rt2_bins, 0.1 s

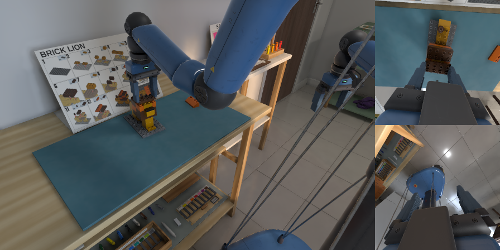R 246 -252 105, 0 0 -100, -21 -98 0, 94. L 499 345 145, 0 0 -100, 21 -98 0, 56. Camera -216 516 539, 74 -34 -58, -41 -91 2

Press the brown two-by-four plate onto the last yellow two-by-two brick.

0 128 128 128 128 128 128 0 129 129 127 128 128 128 128
